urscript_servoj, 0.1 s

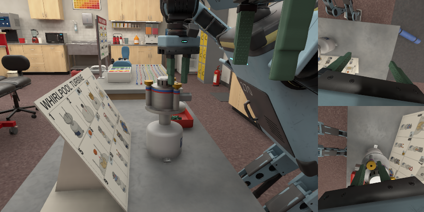R joints 157 -2 -99 94 126 -79 148, 374 96 257, -1 1 -100, 85 52 0, 35. L joints 60 121 1 122 131 -100 28, 295 418 348, 0 0 -100, 0 100 0, 110. Torso joints 345. Base. Camera 408 682 375, 3 -95 -32, -100 -4 1
servoj([2.7362, -0.0368, -1.7294, 1.6332, 2.1937, -1.3784, 2.5789]) # right
rq_move(174) # right
servoj([1.0409, 2.1082, 0.0221, 2.1245, 2.2809, -1.7511, 0.4891]) # left
rq_move(0) # left
set_torso([0.345])
set_base([0.000, 0.000, 0.0000])

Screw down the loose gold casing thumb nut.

servoj([2.6571, -0.0270, -1.6223, 1.6090, 2.1165, -1.4909, 2.1315]) # right
servoj([1.0423, 2.1069, 0.0193, 2.1259, 2.2792, -1.7506, 0.4892]) # left
set_base([0.000, 0.000, -0.0001])
